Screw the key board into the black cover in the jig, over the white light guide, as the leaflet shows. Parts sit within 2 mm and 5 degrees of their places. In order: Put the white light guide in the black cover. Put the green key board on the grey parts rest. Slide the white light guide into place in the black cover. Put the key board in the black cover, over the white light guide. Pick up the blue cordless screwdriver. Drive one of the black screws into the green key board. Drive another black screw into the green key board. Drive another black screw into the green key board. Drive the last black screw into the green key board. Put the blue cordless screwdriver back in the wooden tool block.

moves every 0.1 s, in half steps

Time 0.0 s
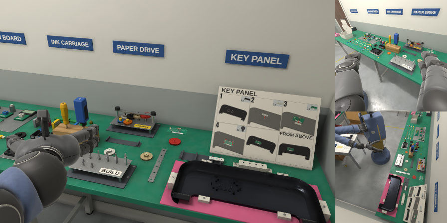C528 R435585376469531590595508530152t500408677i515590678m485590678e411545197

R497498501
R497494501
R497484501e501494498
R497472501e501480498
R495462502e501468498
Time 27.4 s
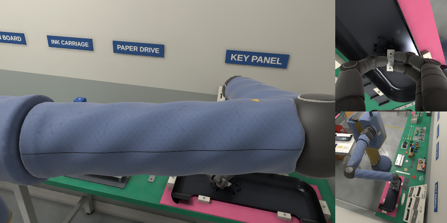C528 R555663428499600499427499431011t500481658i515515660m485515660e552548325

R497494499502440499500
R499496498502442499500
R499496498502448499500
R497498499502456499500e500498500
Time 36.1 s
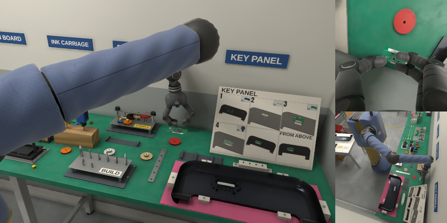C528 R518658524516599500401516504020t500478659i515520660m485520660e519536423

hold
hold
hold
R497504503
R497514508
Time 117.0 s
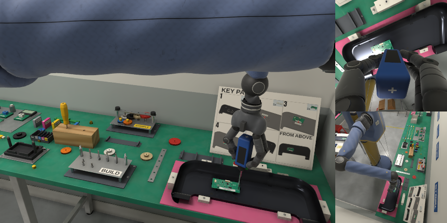C528 R567633424502600498577497436035t500472676i515530677m485530677e552510325

R497496499500500500500
R499496498
hold
hold
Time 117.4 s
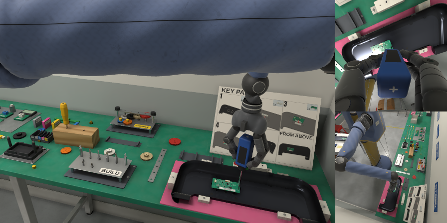C528 R567633424502600498577497437036t500472676i515530678m485530678e552510325

hold
R496484500
R498470501
R500448506
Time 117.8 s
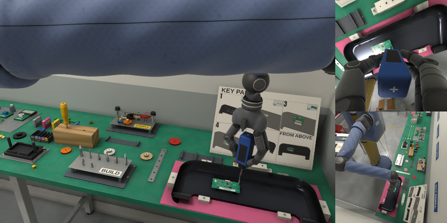C528 R567629424502600498577497436036t500472676i515530678m485530678e552510324

R504436511
R513440529
R525454548e501474553
R539474569500500500500e499466577
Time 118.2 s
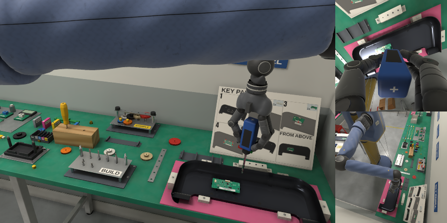C528 R571619431501600498577498436036t500472676i515530678m485530678e552506328

R546488581
R549494584502498499500
R547496585
R544502575
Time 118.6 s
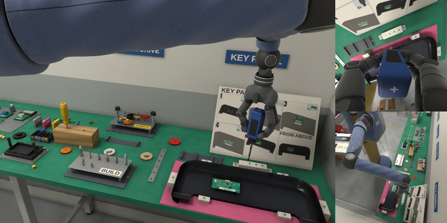C528 R582619449500600499577499437036t500472676i515530678m485530678e551502348

R537510569
R526526546e490510568
R514536527e493516548
R505532509e497518525
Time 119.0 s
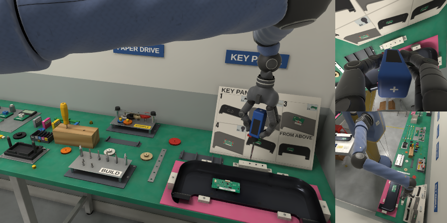C528 R588626459501600499577499437036t500472676i515530678m485530678e549502362

R501518502e499516513
R497508497502500499500e499508509
R497502497t500527489i500477492
hold
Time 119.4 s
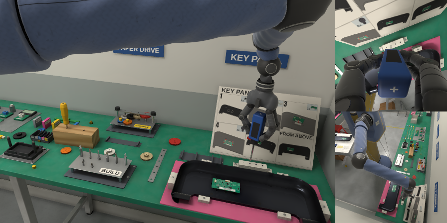C528 R588628459501600499577499437036t500472676i515530678m485530678e549504363

hold
hold
R497494499
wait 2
R497496497
R497498497
R497500497
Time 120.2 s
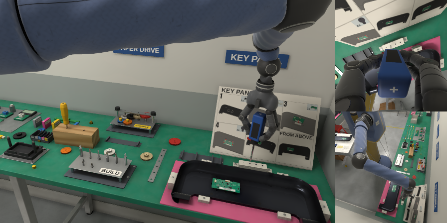C528 R588629459501600499577499437036t500472676i515530678m485530678e549504363

R497500499
R497500499
hold
R495498498
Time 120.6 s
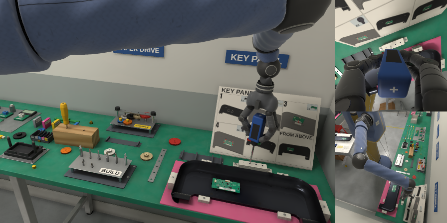C528 R588630459501600499577499437036t500472676i515530678m485530678e549504363

hold
R497498499
R497498499
hold
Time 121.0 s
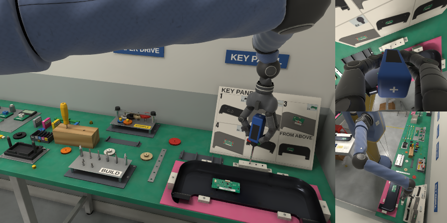C528 R588631459501600499577499437036t500472676i515530678m485530678e549505364

R497496499
R497498499
hold
R497500497
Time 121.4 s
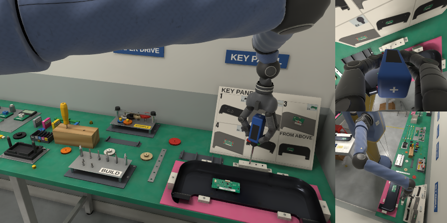C528 R588631459501600500577499437036t500472676i515530678m485530678e549505364

hold
hold
R497488499
R497474499
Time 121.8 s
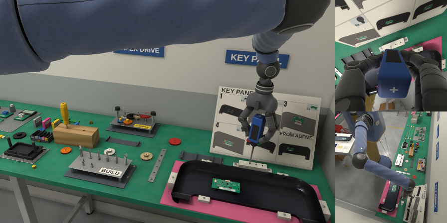C528 R588630458501600499577499437036t500472676i515530678m485530678e549505364

R495460498
R486450492
R470446484
R453448471
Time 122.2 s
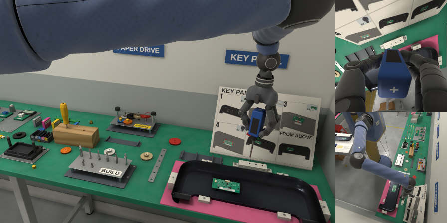C528 R586622457501600500577499437036t500472676i515530678m485530678e549502359

R430464456
R413482446
R403494443498500501500e507508440
R403496443e505506445
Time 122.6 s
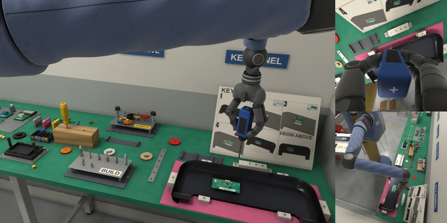C528 R569618447502600500577498436036t500472676i515530678m485530678e551502344

R404502445
R410510449498500501500
R431526460
R455538472
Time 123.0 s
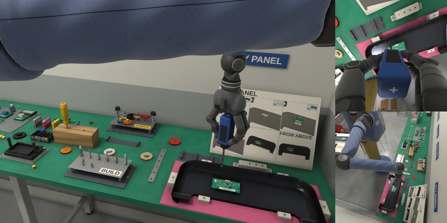C528 R552621437503600499577497437036t500472676i515530678m485530678e552505334

R477540485
R490528495
R495514498
R497502497
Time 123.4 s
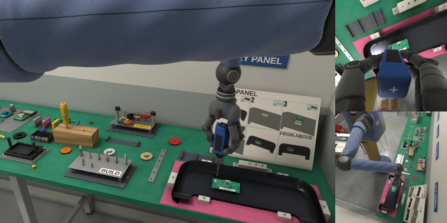C528 R549629435502600498577498437036t500472676i515530678m485530678e552507335

hold
hold
hold
hold
hold
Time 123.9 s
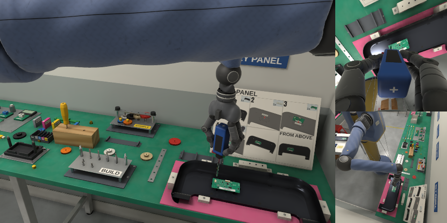C528 R549629435502600499577498437036t500472676i515530678m485530678e552507334

R497498499
R497500499
R497502499
R497502499
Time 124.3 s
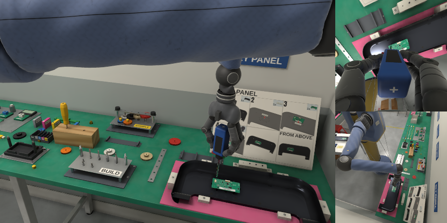C528 R549630435502600499577498437036t500472676i515530678m485530678e552507335

R497500499
R497498499
R497498499
R497498499
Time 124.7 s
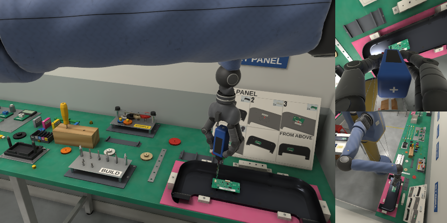C528 R549631435502600499577498437036t500472676i515530678m485530678e552508335

R497498499
R497498497
R497498497
R497498499
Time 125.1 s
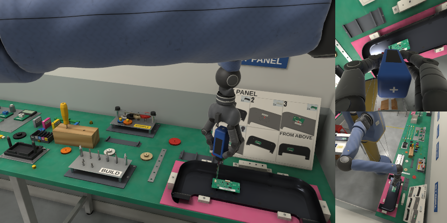C528 R549632435502600499577498437036t500472676i515530678m485530678e552508335

hold
R497496499
hold
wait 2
R497482499
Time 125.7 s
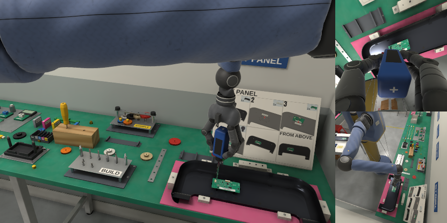C528 R549632435502600499577498437036t500472676i515530678m485530678e552508335

R497466499
R503448503e499484496
R512440508e498480505
R529442521e497480520
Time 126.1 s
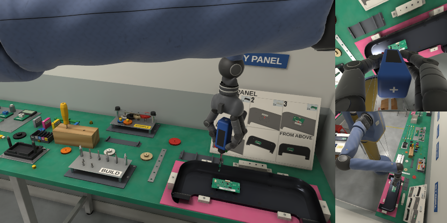C528 R551622436502600499577498437036t500472676i515530678m485530678e552505334

R549456533e498482533
R571476546498500501500
R585488553
R587496555
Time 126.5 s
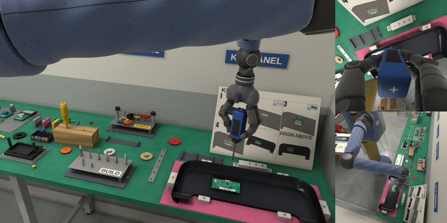C528 R567618446500600498577498437036t500472676i515530678m485530678e551502344

R587496555
R582500552e489496583
R574506547e488500580
R554522535e490512568
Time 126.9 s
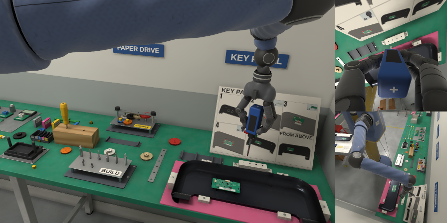C528 R585620457500600498577498437036t500472676i515530678m485530678e549500359

R533534519e493520550
R515532507
R503522501
R497510497
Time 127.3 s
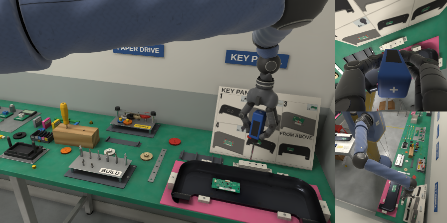C528 R588627459501600498577498437036t500472676i515530678m485530678e548503365

R495502498
hold
R497496499
hold
hold
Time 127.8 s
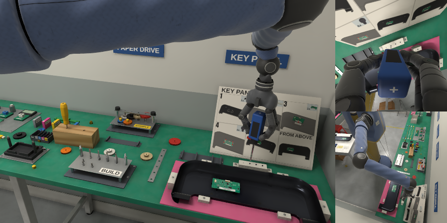C528 R588628459501600498577498437036t500472676i515530678m485530678e548504365

hold
R497496499
R497498499
R496500500
R496502500
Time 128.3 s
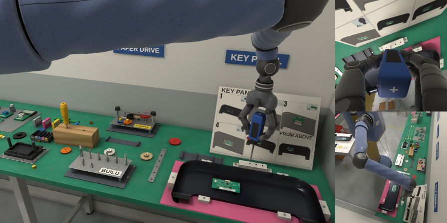C528 R588629459501600498577498437036t500472676i515530678m485530678e548504365

R497502499t500526490m500477492
hold
R497498497
R497498497
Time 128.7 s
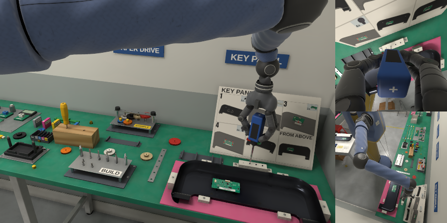C528 R588630459501600498577498437036t500472676i515530678m485530678e548504365

R497498497
R497498499
hold
R497496499
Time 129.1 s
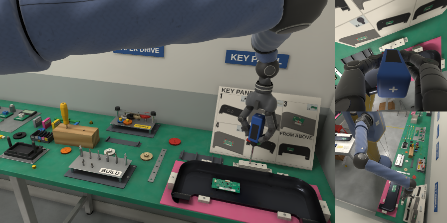C528 R588631459501600498577498437036t500472676i515530678m485530678e548505365

R497498497
R497500497
hold
R497502499
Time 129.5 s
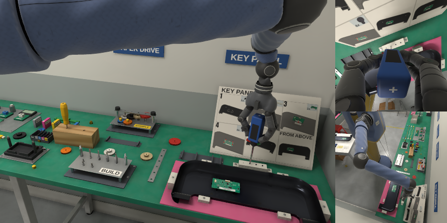C528 R588631459501600498577498437036t500472676i515530678m485530677e548505365

hold
hold
hold
hold
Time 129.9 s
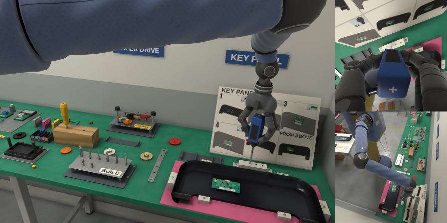C528 R588631459501600498577498437036t500472676i515530678m485530677e548505366

hold
hold
hold
hold
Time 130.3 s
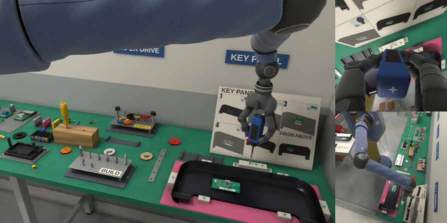C528 R588631459501600498577498437036t500472676i515530678m485530677e548505366

hold
hold
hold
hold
